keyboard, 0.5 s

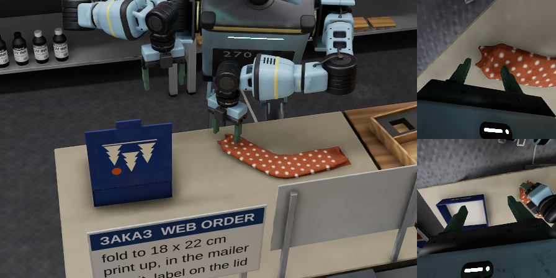R -102 1082 1546, 1 100 -1, 95 0 30, 90. L 84 1258 1535, 2 100 0, 80 -2 -60, 66. Base. Camera 1293, 2 64 77, 100 -2 0

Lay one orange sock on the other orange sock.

L> d5 f23 s3 x40
